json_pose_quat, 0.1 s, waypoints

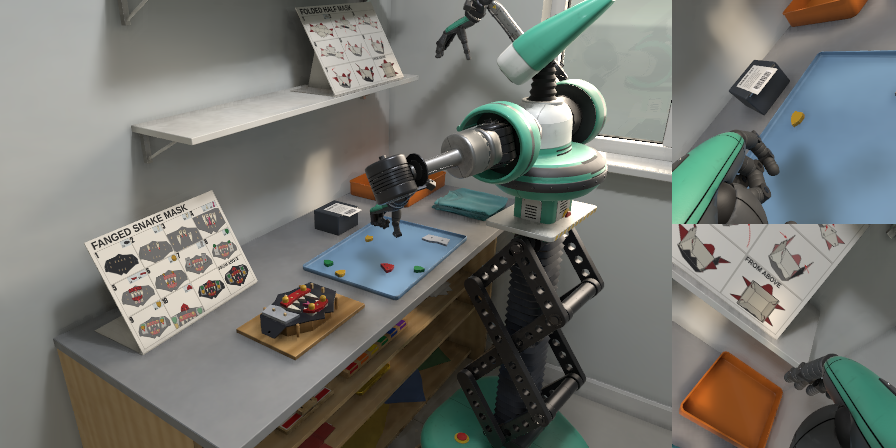R 508 -333 570, 0 0 -100, 99 10 0, 96, tips 15 -12 123, 21 106 124, 4 106 125, -13 107 122, -28 104 102. L 357 189 108, -1 -2 -100, -95 32 0, 29, tips 16 -17 107, 16 -78 107, 6 -44 74, -10 -40 66, -22 -40 59. Base. Camera -637 1414 827, 65 -65 -40, -71 -70 -2
{"right": {"position": [0.508, -0.333, 0.570], "rotation": [0.000, 0.670, 0.742, -0.001], "gripper": 0.096, "thumb": [0.015, -0.012, 0.123], "index": [0.021, 0.106, 0.124], "middle": [0.004, 0.106, 0.125], "ring": [-0.013, 0.107, 0.122], "little": [-0.028, 0.104, 0.102]}, "left": {"position": [0.357, 0.189, 0.108], "rotation": [0.007, 0.582, -0.813, 0.004], "gripper": 0.029, "thumb": [0.016, -0.017, 0.107], "index": [0.016, -0.078, 0.107], "middle": [0.006, -0.044, 0.074], "ring": [-0.010, -0.040, 0.066], "little": [-0.022, -0.040, 0.059]}, "base": [0.000, 0.000, 0.000]}

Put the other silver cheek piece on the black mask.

{"right": {"position": [0.509, -0.333, 0.570], "rotation": [0.000, 0.673, 0.739, -0.002]}, "left": {"position": [0.355, 0.166, 0.105], "rotation": [0.008, 0.543, -0.839, 0.007], "thumb": [0.016, -0.017, 0.106], "index": [0.016, -0.077, 0.107], "little": [-0.021, -0.040, 0.059]}}
